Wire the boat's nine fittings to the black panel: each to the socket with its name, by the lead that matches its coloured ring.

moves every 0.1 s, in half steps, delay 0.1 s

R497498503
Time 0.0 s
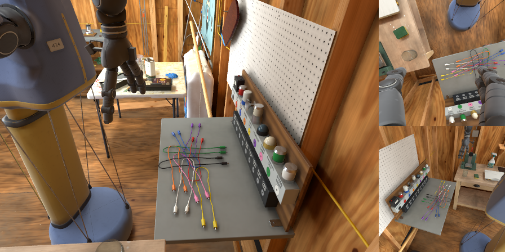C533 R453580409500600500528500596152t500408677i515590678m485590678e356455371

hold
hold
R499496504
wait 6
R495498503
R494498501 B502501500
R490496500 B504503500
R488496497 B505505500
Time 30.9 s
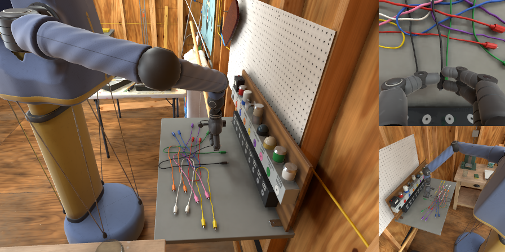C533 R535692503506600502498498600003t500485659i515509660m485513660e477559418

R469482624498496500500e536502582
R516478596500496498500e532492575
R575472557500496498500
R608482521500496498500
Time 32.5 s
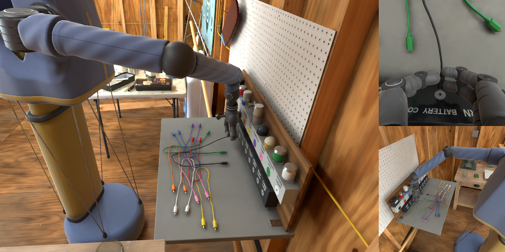C533 R561695525509600501493500600003t500485659i515509660m485513660e489563450

R518498504498498500500
R519498505
R520496503
R520496503
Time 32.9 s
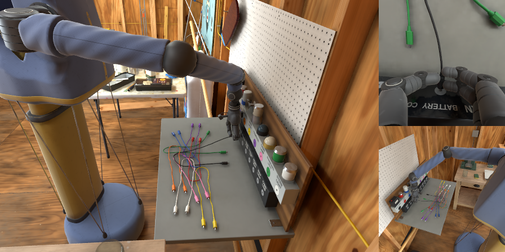C533 R565695525509600500492500600003t500485659i515509660m485513660e490563453

R522496503
hold
R514498501
hold
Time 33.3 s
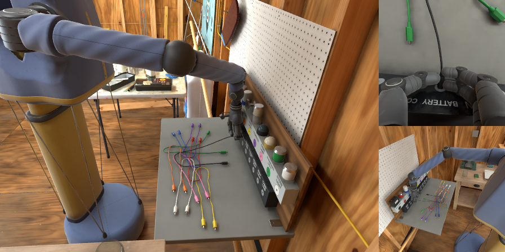C533 R566695525509600500492500600003t500485659i515509660m485513660e490564455

hold
R508498502t500518488i500487492m500484491
R502498500t500509494i500496496m500493495
R500498500t500498499i500507499m500503498
Rt500493501i500511501m500507500
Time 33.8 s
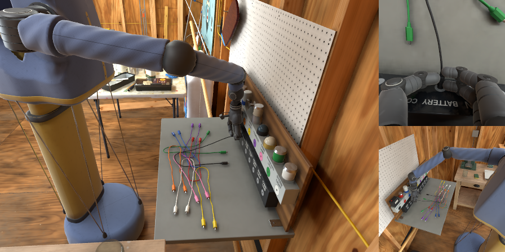C533 R566695525509600500492500600004t500485659i515509660m485513660e490564455

Rt500492501i500512501m500507500
Rm500507501
Rt500498500i500503501m500504501
R495490503m500501500
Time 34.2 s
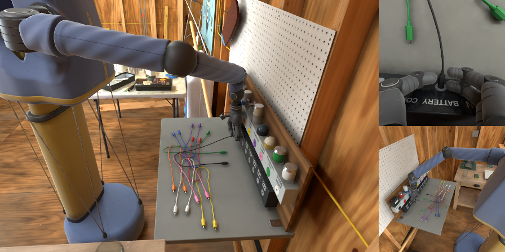C533 R567695525509600500492500600020t500478659i515520660m485520660e490564454

R493476503t500501500i500499500m500499500
R488462497
R472450479500502500500e493462461
R455446457t500499500i500501500e486458435
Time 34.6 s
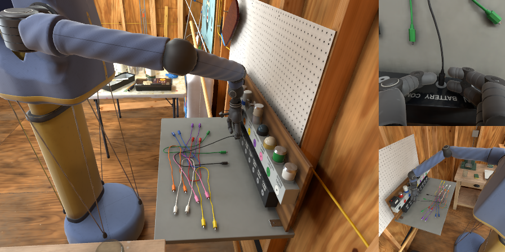C533 R566691524510600500492500600020t500478659i515521660m485521660e489561452

R449466427500502502500
R451494404501504506500
R463516395501504506500
R471532395499504504500e471514430
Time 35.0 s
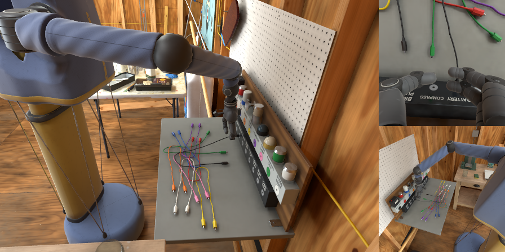C533 R555684509509600500494500600021t500477659i515521660m485521660e484554434

R477538404499504504500e474514443
R480534417
R486524439500502502500
R489514458
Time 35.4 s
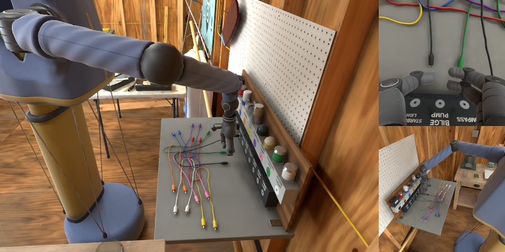C533 R550692488506600500496500600021t500477659i515521660m485521660e478557419

R494508482
hold
hold
R500496502
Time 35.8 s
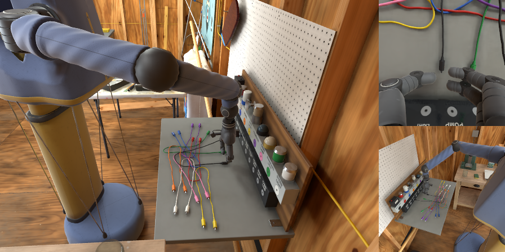C533 R549695482506600500497500600021t500477659i515521660m485521660e476558415

R496500501
R485520501500502502500
R475540502
R477544503
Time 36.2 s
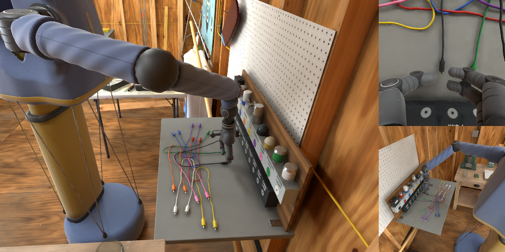C533 R548696482505600500498500600021t500477659i515521660m485521660e476560415

R485536505
R491530502e502520509
R495524503
R497514503500502500500
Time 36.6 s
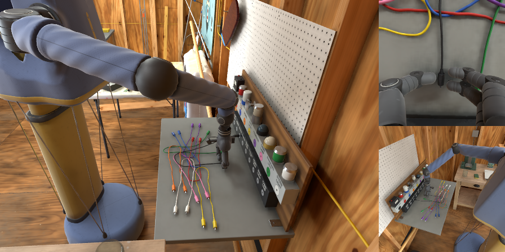C533 R544706482504600500498500600021t500477659i515521660m485521660e475565416

hold
hold
Rt500505500i500495500m500495500
hold
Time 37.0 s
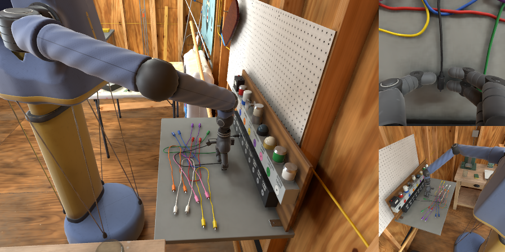C533 R544707482504600500499500600021t500477659i515521660m485521660e475566416

Rt500505500m500495500
R498498501t500503500i500496501m500495500
Rt500498500i500496501m500498500
Ri500496501m500500499
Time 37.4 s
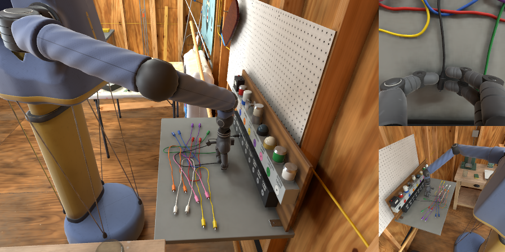C533 R544707482504600500499500600011t500482659i515516660m485515661e475566416

Ri500495500m500501499
Ri500495500m500501500
Ri500495500
Ri500496500
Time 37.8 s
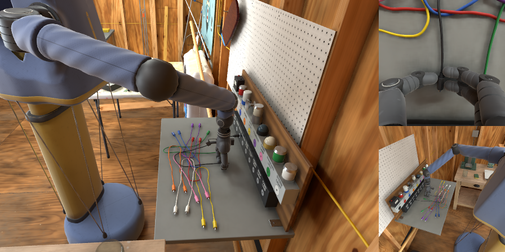C533 R544707482504600500499500600011t500480658i515510660m485516660e475566416

Rt500508497i500496498m500494498
Rt500516492i500491494m500488494
Rt500521488i500486491m500483491
Rt500520488
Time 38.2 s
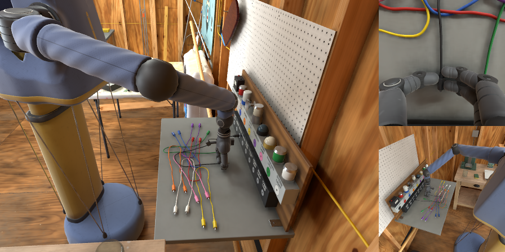C533 R544708482504600500499500600006t500483658i515509659m485514660e475566416

R500494502
R500480502i500485491m500484491
R497462503500498500500
R489440504500492500500
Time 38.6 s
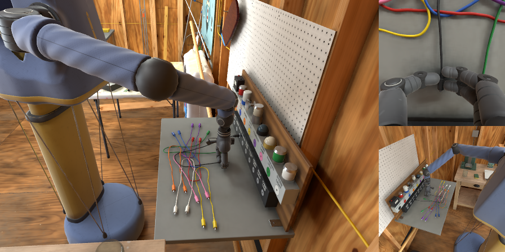C533 R544705482504600500499500600004t500484657i515509659m485514660e475565416

R472426504498480500500
R441432507498456500500e485442468
R411452512500432500500e480444462
R396466513500422500500e478450462
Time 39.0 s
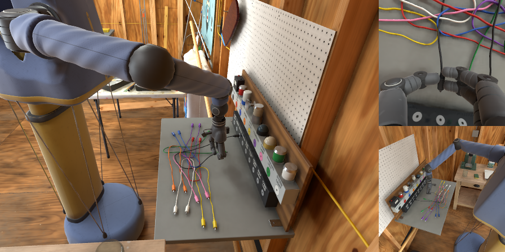C533 R535692483505600500474501597004t500484657i515509659m485514660e473555410

R392474512500420502500e480458471
R394484512500420502500e480464471
R396492513500418502500e484472480
R396498513500418502500e487480485
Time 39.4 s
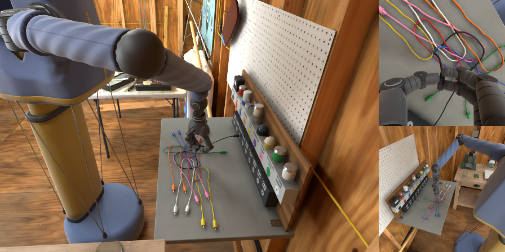C533 R512687485504600503423501564004t500484657i515509659m485514660e468544403

R394504512500420500500e487490485
R394508514502420500500e485506478
R394518512500420502500e485538476
R398530513500424502500
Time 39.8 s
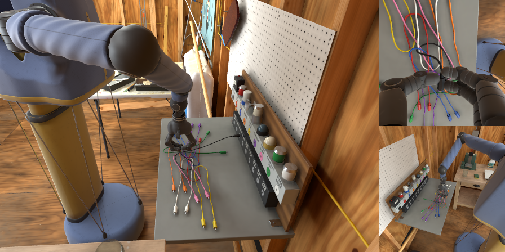C533 R489689488502600505400501508004t500484657i515509659m485514660e465541399

R407546511500432500500
R442558509500456500500e497558497
R478562505500482502500e487582487
R495550503e485572486
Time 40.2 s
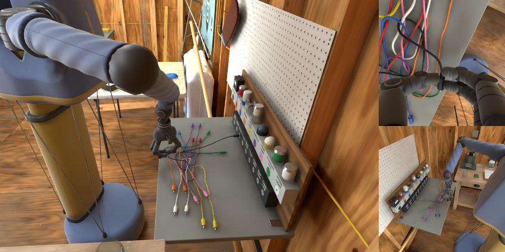C533 R473700490499600504406501466004t500484657i515509659m485514660e464552398

R498530501e490540491
R500514502e495514495
hold
hold
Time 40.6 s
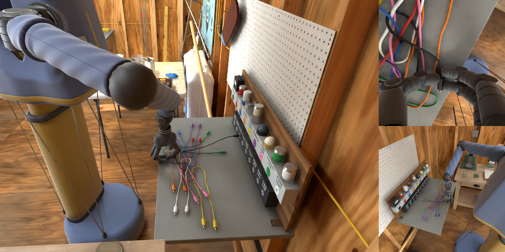C533 R473706489498600504406500466004t500484657i515509659m485514660e463562396

hold
hold
hold
R499496504
R499494504t500514491i500489493m500488493
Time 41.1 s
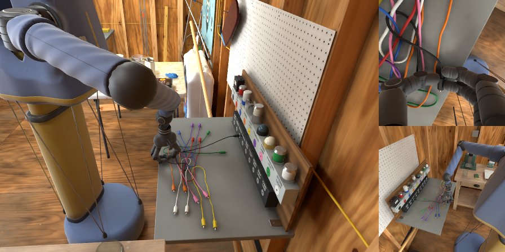C533 R473706490498600505406500466004t500484657i515509659m485514660e463562396

Rt500504497i500500498m500497497
Rt500495501i500510501m500505500
Rt500493502i500512501m500507501
Rt500493502i500512501m500507501
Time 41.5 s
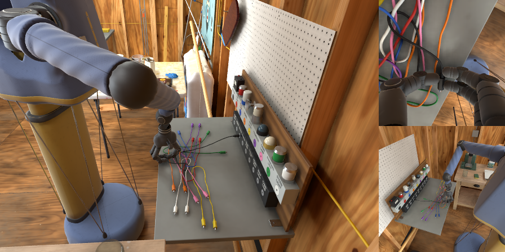C533 R473706490498600504406500466008t500483657i515511659m485516660e463562397

R498496501t500495501i500506501
R498490501t500499500i500501500m500501500
R500472502500500498500t500501500m500499500
R503450503500504498500
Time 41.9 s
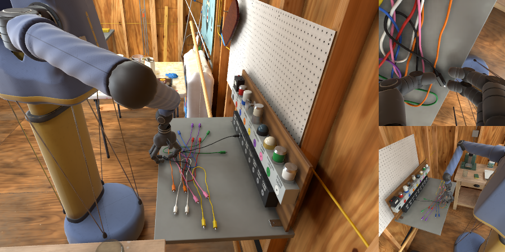C533 R473705490498600504406500466023t500477659i515522660m485522660e463561396

R527430506500520500500i500499500
R555422513500540502500
R586436518500562502500
R608458523500578502500e522478528
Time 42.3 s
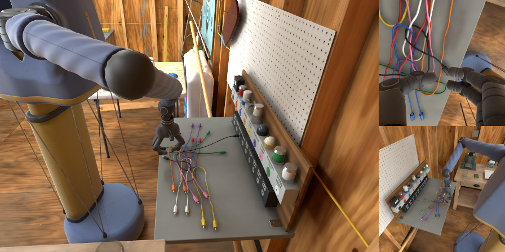C533 R479692491500600505402501481020t500478659i515520660m485521660e463553395

R617476525500586502500
R619484526500586500500i500501500
R615494525500586500500
R614502523498586500500e533526551
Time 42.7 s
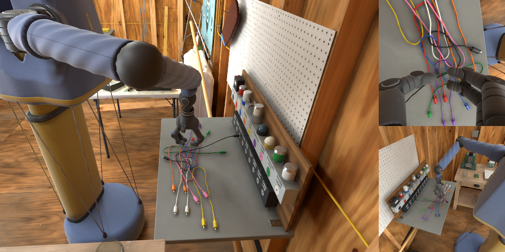C533 R504686496502600505409500542020t500478659i515520660m485521660e468551403

R613512525498586500500
R615520525498586500500
R609526524499582498500
R600532521499574498500
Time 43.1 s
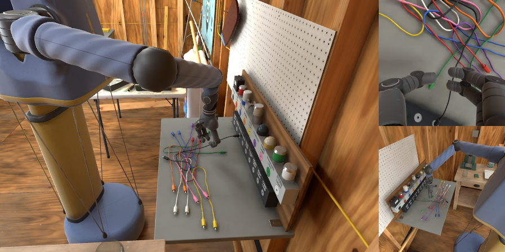C533 R530688500503600502455500589020t500478659i515521660m485521660e476559415

R574526515499558498500e520538554
R549518511499538498500e513526540
R523510507499518496500e506518520
Re501510504
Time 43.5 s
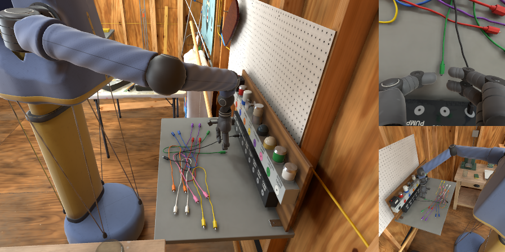C533 R547693504503600500498500600020t500478659i515521660m485521660e481567427

R498498501500500498500
R498498501
hold
R497502503
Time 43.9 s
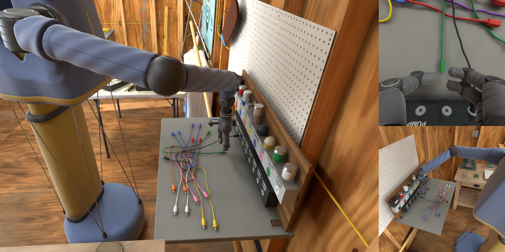C533 R548694504504600500500500600020t500478659i515521660m485521660e481568427

R489522504500498498500
R483542504500494498500
R483546502
R489538504
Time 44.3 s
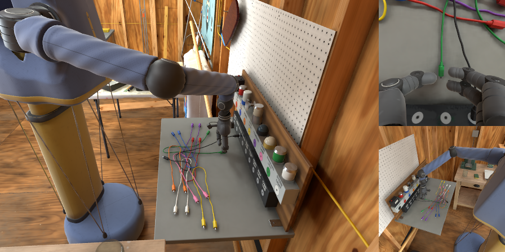C533 R546699504505600500498500600020t500478659i515521660m485521660e480571427

R493530504500498498500
R495526503
hold
R500502502
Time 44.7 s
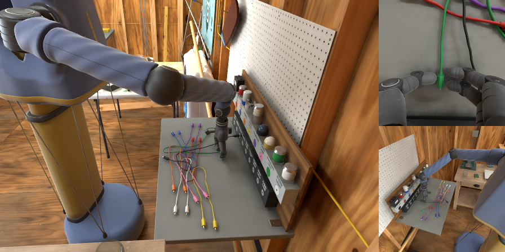C533 R545707504505600500496500600020t500478659i515521660m485521660e479576427

Rt500499500
hold
Rt500504500i500496501m500495500
R498500500t500505500
Ri500496501m500495500
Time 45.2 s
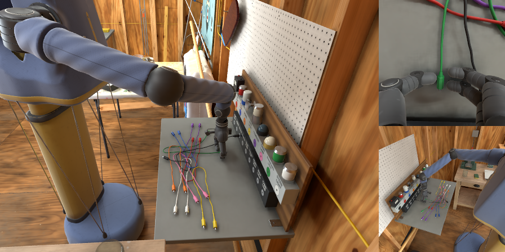C533 R545707504506600501496500600019t500478659i515521660m485520660e479576428

R498500500498500500500t500504500i500495501m500495500
R498500501t500503500m500495500
Rt500498500i500495500m500500499
Ri500495500
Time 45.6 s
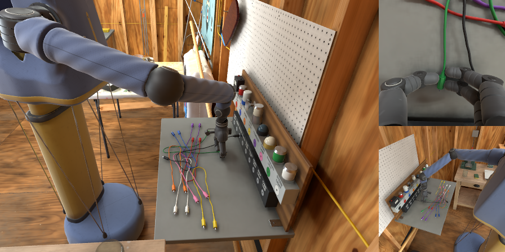C533 R545707504505600500496500600009t500483659i515515660m485515661e479576428

Ri500495500m500501499
Ri500499500
Rt500508497i500496498m500494498
Rt500515492i500491494m500488494
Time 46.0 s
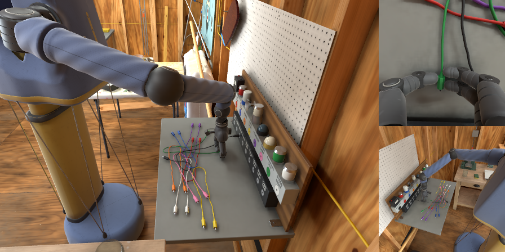C533 R545708504506600500496500600010t500481658i515511660m485516660e479576428

Rt500520488i500486492m500483491
Rt500519488
Rt500518489
Ri500485492
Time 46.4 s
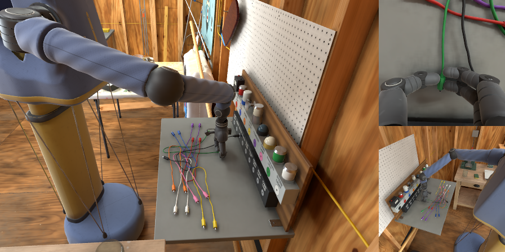C533 R545708504506600500496500600005t500485657i515511659m485514659e479576428

R500494502
R500480502t500518489m500484492e504484501
R500460500
R504434493
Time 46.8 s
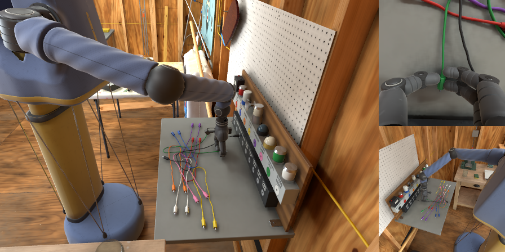C533 R545705504506600500496500600005t500485658i515511659m485514660e479575427

R511420478
R529422445500498500500i500484491m500483490
R544442416500496498500
R545476397501496496500e480478454
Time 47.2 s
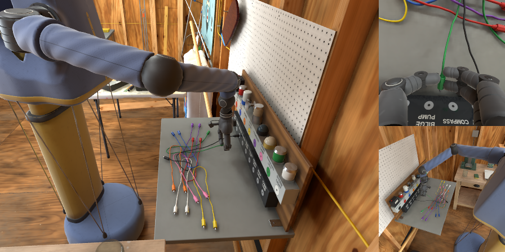C533 R550690495507600500495500600004t500485658i515511659m485514660e478565421

R534510399499496496500e479496460
R528530422499496496500
R526538453
R531528483
